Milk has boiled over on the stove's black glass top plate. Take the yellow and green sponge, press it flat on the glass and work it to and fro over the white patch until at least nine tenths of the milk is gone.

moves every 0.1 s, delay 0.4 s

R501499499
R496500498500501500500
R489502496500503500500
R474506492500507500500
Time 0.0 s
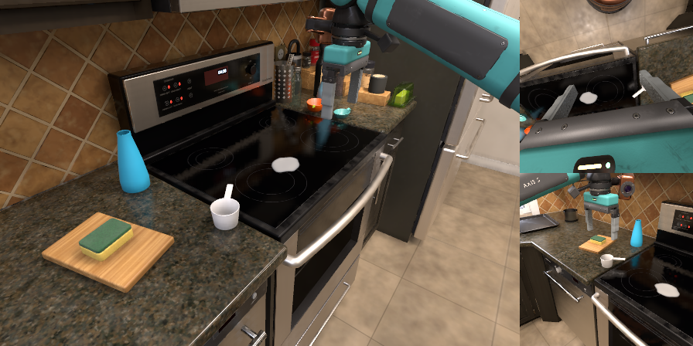C532 R543559415500600500438500422110

R459510488500512500500
R445513485500516500500
R438515484500518500500
R435516484500518501500
R435516483500518501500
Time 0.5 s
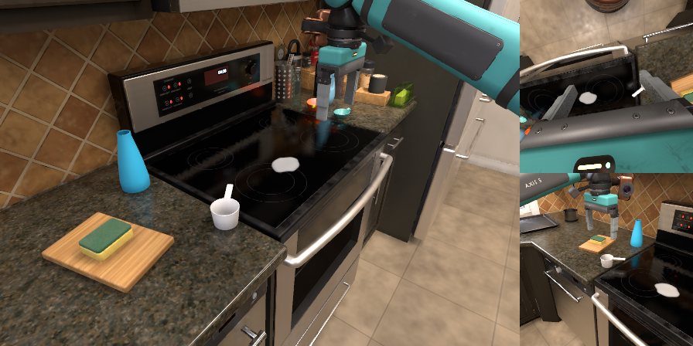C532 R540560414500600500435500424110

R435516483500518501500
R435516483500518500500
R435517484500518500500
R435517484500519501500
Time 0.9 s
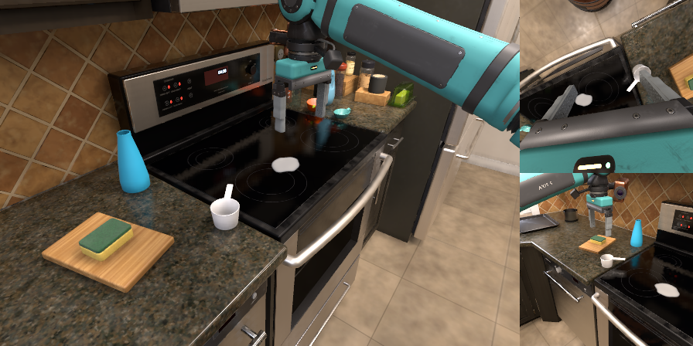C532 R520565410501600500422501438110

R435517484500519501500
R436516483500519501500
R436516483500518501500
R436516484500518501500
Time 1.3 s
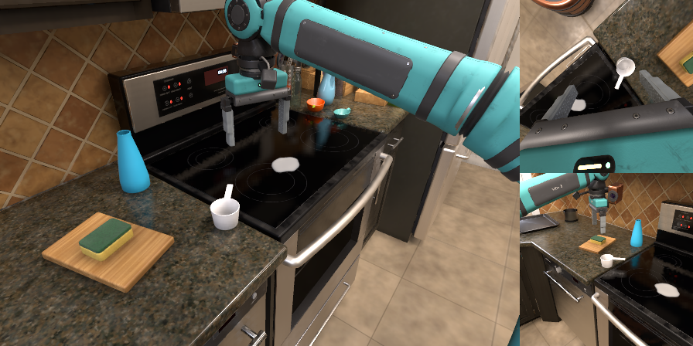C532 R497571404501600500410501457110

R436516484500518501500
R436516484499518500500
R436516483499518500500
R436517484499518500500
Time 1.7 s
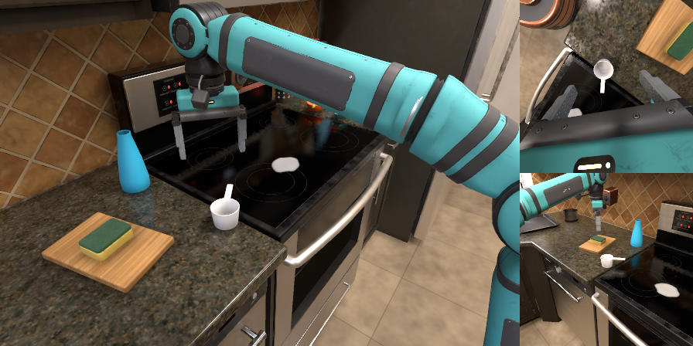C532 R474577399501600501402501478110

R437519484500518501500
R437521484500518501500
R439525485500518501500
R441530486500518501500
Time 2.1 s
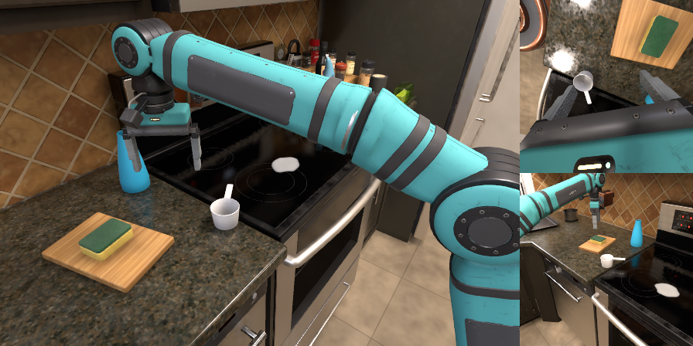C532 R451583394501600500400501500110

R450535488500517500500
R463539491500516500500
R478535494500513501500
R491527497500509501500
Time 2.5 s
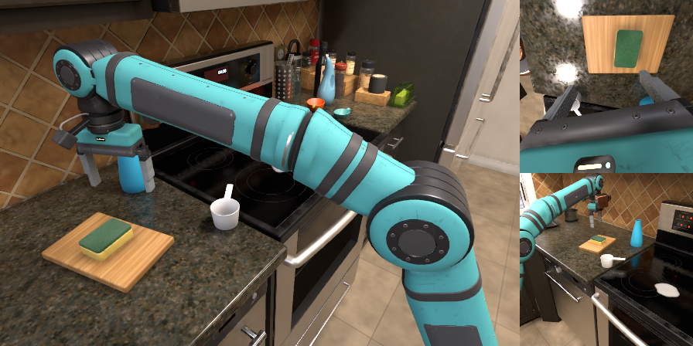C532 R429590388500600500402500522110

R498516499500505501500
hold
hold
hold
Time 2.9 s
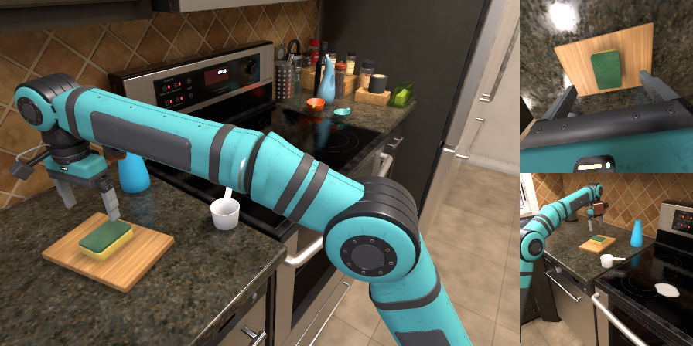C532 R413604385501600501409501541110

hold
hold
hold
R503497501
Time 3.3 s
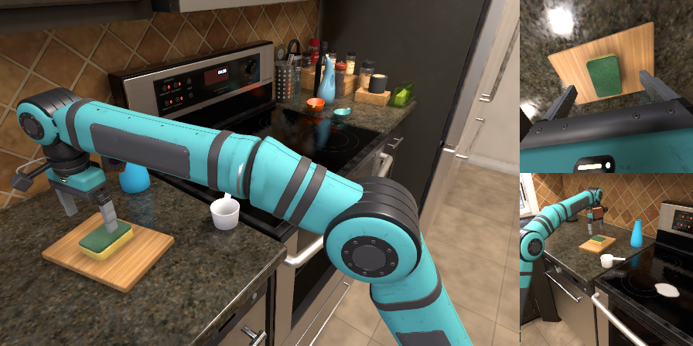C532 R412608384500600501411500545110

hold
hold
hold
hold
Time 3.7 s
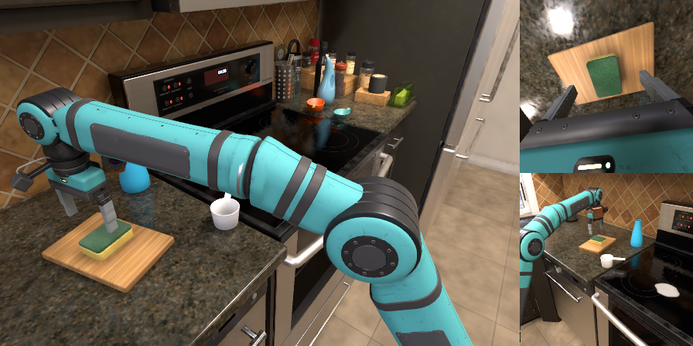C532 R412608384500600501411500545110

R504510503
R507522506
R508535508
R506538506
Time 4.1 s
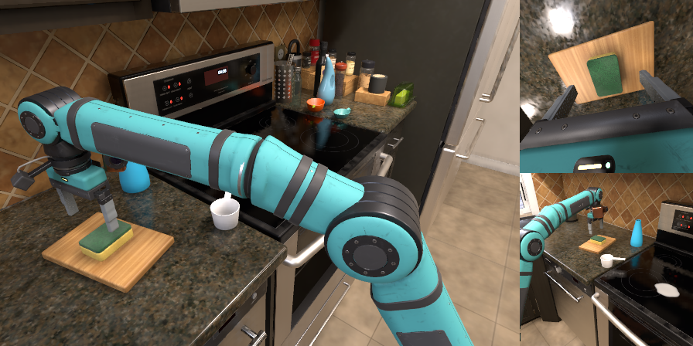C532 R413608385500600501411500545110

R503532503
R502522501
R502510500
R502503500
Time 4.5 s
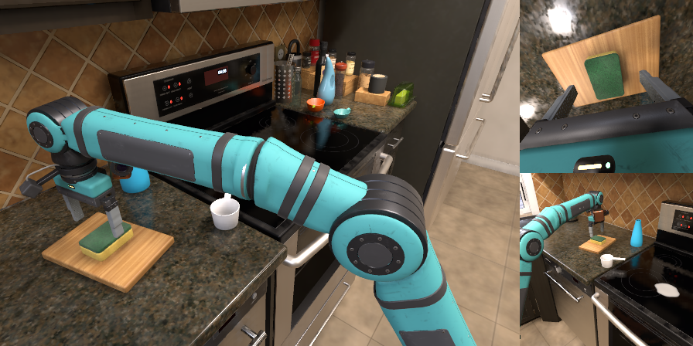C532 R414614386500600500411500545110

hold
R501499500500499500460
R501498500500499500460
R501498500500500500460
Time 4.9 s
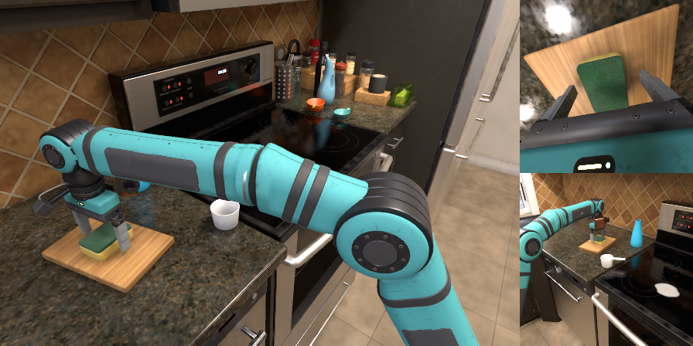C532 R415624387500600501411500545110

R502498500500500500460
R502499500500500500490
R501499500500500500490
hold
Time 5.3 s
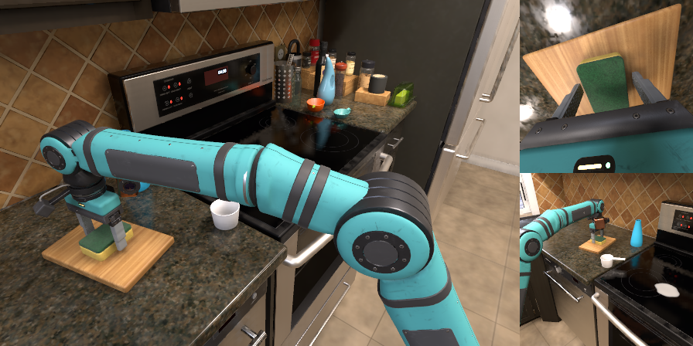C532 R415624387500600501410500544076

R501499500
hold
R502499500500500500496
R502499500500500500496
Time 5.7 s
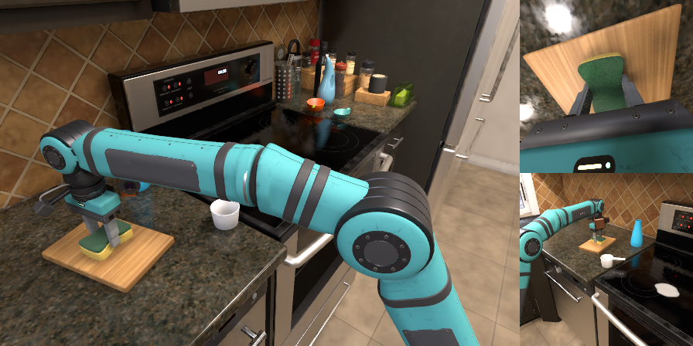C532 R415624387500600501410500544039

hold
hold
R501492500
R502482501
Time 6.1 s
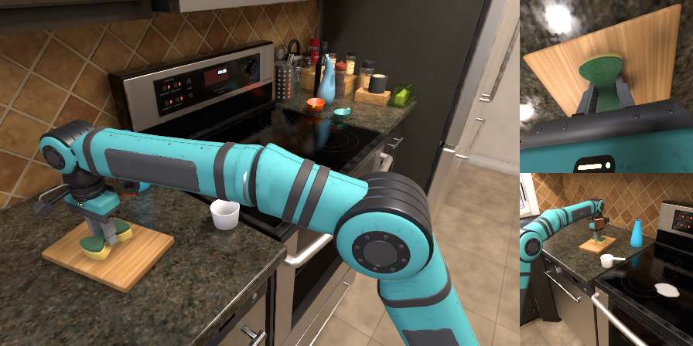C532 R415624387500600501410500544031

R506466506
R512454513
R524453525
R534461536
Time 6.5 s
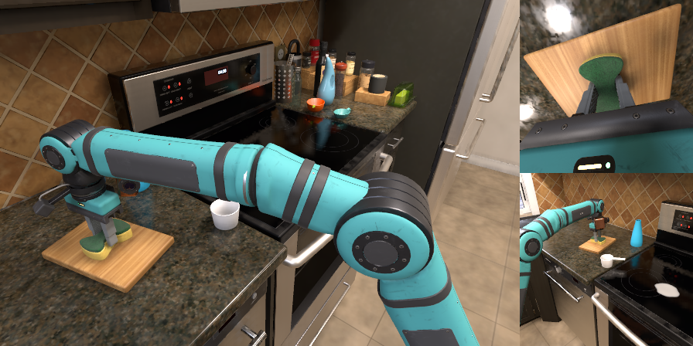C532 R415624387501600501410500544031

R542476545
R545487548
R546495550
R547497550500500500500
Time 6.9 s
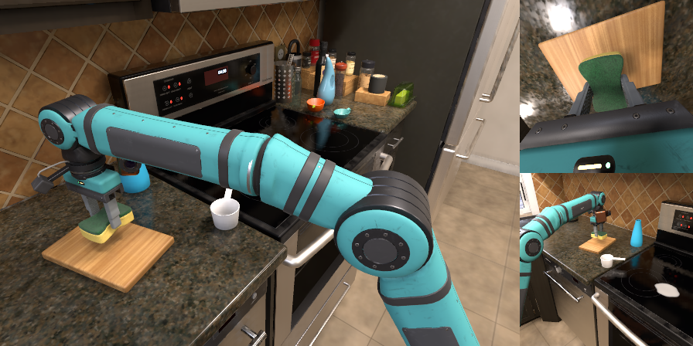C532 R418611391500600501410500544051

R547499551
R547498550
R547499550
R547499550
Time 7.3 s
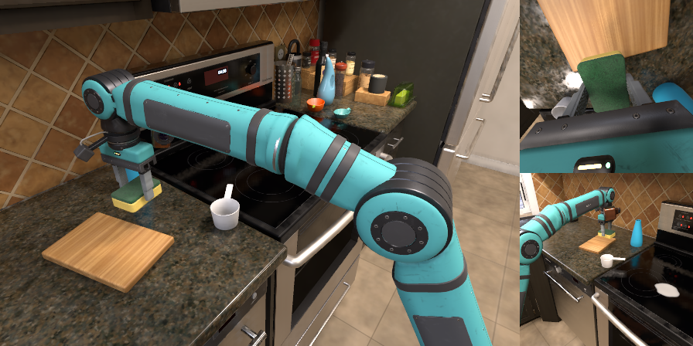C532 R433605406500600500410500544063

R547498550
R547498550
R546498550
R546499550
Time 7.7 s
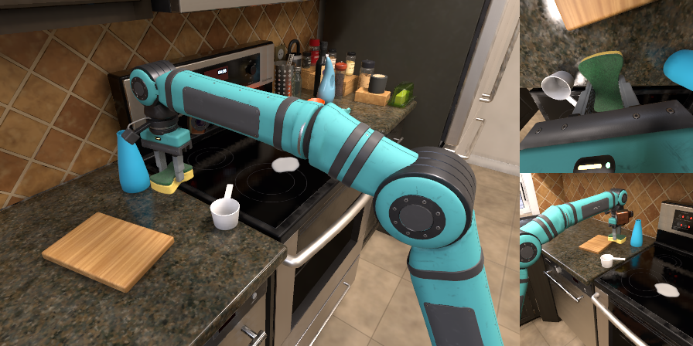C532 R448605424500600500410500544032

R546499550
R546499550
R546499549
R546499549
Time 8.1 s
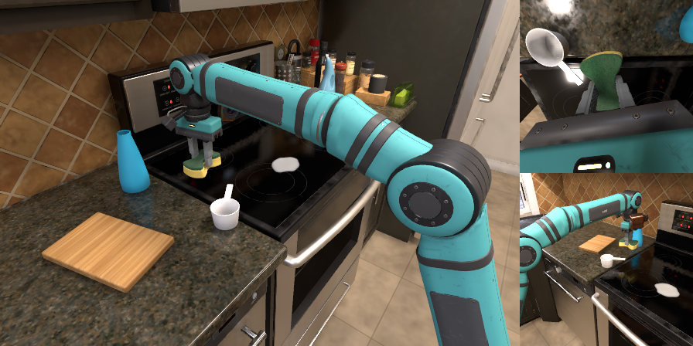C532 R465605442500600500410500544031

R546500549
R546503549
R544513546
R539525542
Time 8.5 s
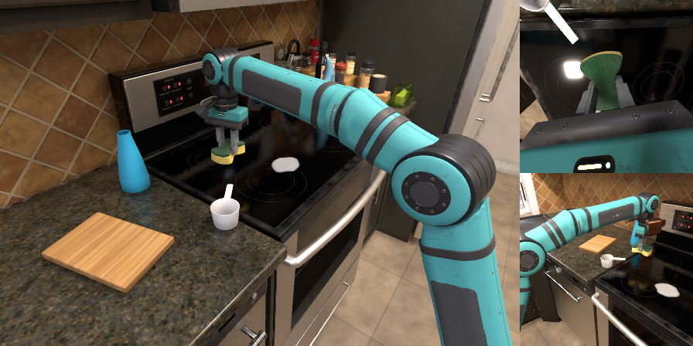C532 R481605459500600500410500544031

R530538532
R520544521
R511543510
R506536503
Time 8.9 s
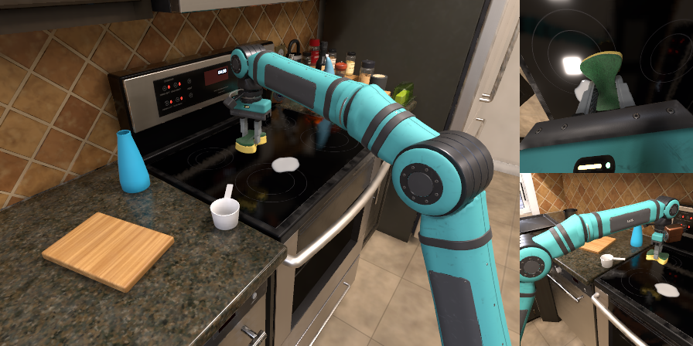C532 R497606476500600500410500544031

R502526500
R501516499
R500507499
R500502499
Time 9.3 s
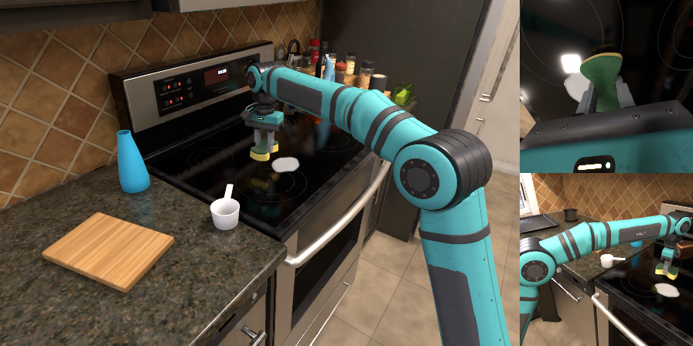C532 R505621486500600500410500544031

hold
hold
hold
R501499498
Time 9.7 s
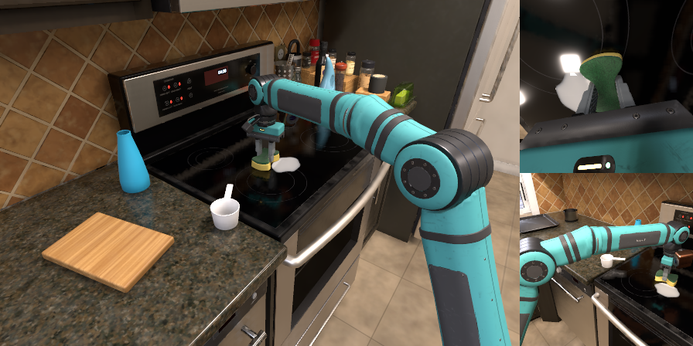C532 R506628486500600500410500544031

R509500494
R519500489
R534500482
R544499477
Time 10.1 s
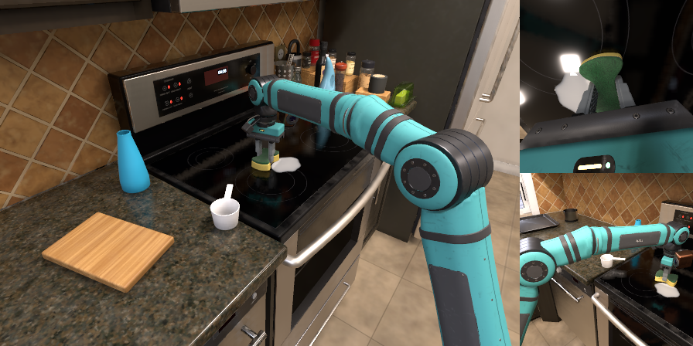C532 R506629486500600500410500544031

R550500475
R551500475
R545500482
R537500491
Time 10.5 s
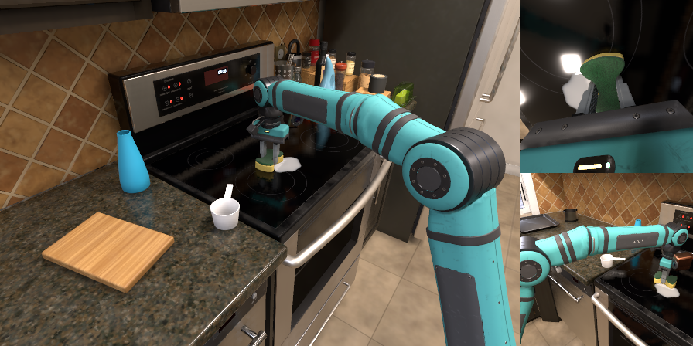C532 R511629484500600500410500544031

R517500505
R498501516
R476501522
R462501523
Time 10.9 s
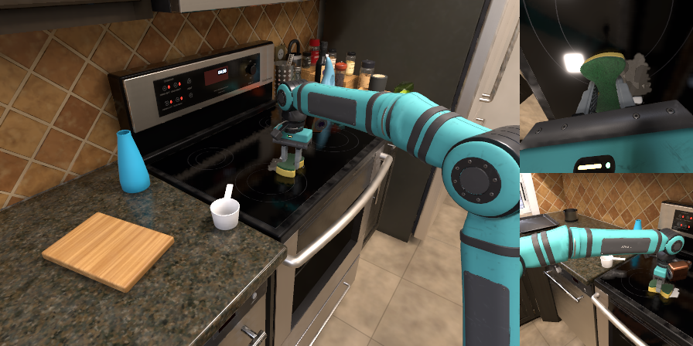C532 R528629476500600500410499544031

R454500522
R453501522
R461501523
R472501522
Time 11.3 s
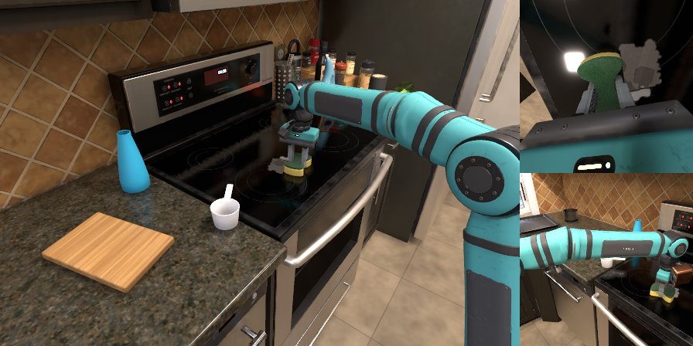C532 R530629479500600500410500544031

R493500516
R513500507
R531500495
R542500485
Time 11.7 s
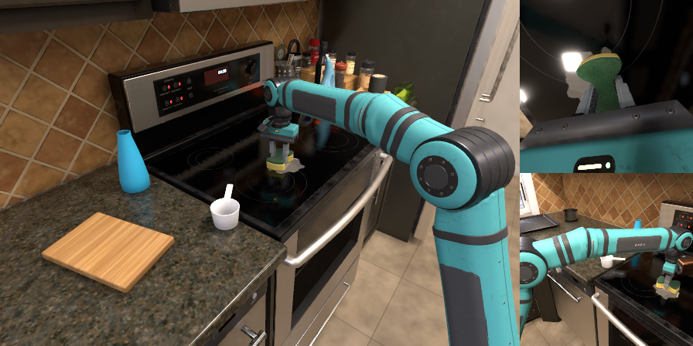C532 R515630487501600500410501544031

R547500478
R547500477
R542500484
R534500493
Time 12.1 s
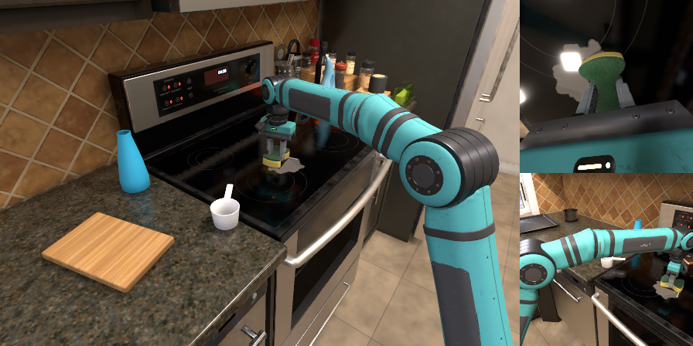C532 R517630491500600500410500544031

R517501506
R497501515
R476501522
R462501523
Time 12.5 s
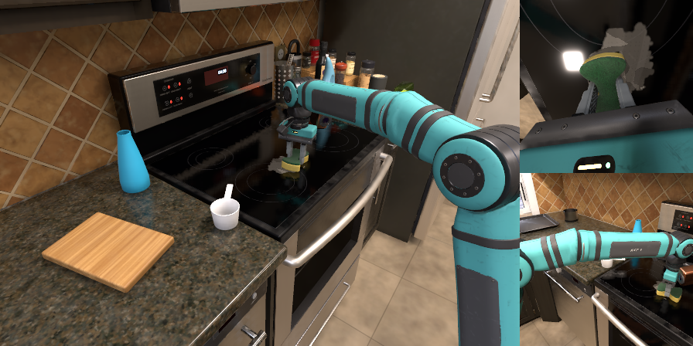C532 R532630484500600500410499544031

R454501523
R452501522
R458501519
R466501515
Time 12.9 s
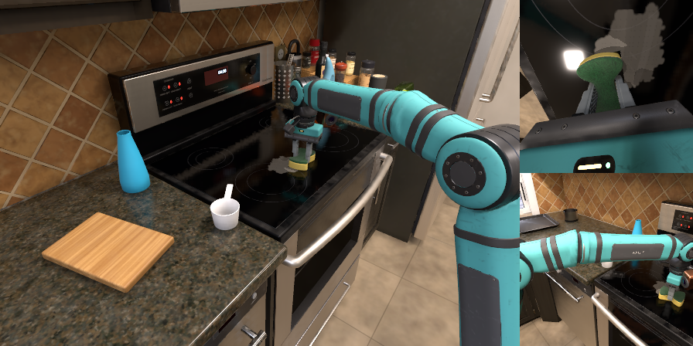C532 R535630488500600500410500544031

R479501508
hold
hold
hold
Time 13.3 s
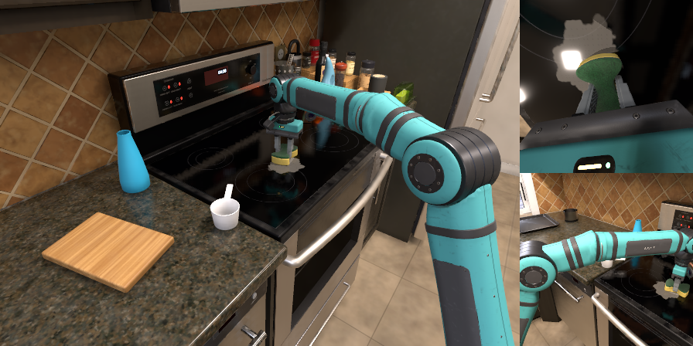C532 R520630496501600500410501544031

hold
R498493499
R498483499
R496465496
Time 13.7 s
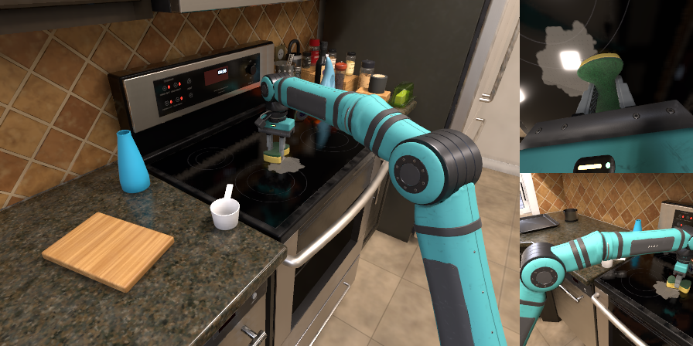C532 R515630498501600500410501544031

R493449492
R484443481
R475447471
R465462460
